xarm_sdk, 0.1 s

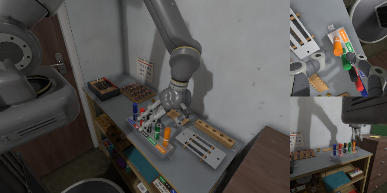R 437 -190 173, -6 4 -100, -84 53 7, 31, tips 0 -28 176, 30 124 158, 0 26 178, -30 121 161. Base. Camera 80 -430 584, 57 61 -55, 74 -67 2
arm.set_servo_cartesian([436.9, -190.3, 173.0, 175.8, 0.0, -122.2])
arm.set_gripper_position(174)
arm.move_thumb(0.0, -28.4, 175.6)
arm.move_index(30.3, 123.7, 157.7)
arm.move_middle(0.0, 26.1, 178.0)
arm.move_ring(-30.3, 120.6, 160.6)
base.move(0.0, 0.0, 0.0)

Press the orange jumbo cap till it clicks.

arm.set_servo_cartesian([436.9, -190.4, 172.8, 175.8, 0.0, -122.3])
arm.set_gripper_position(135)
arm.move_thumb(0.0, -23.9, 177.0)
arm.move_index(30.3, 126.7, 155.8)
arm.move_middle(0.0, 22.6, 179.0)
arm.move_ring(-30.3, 123.9, 158.3)
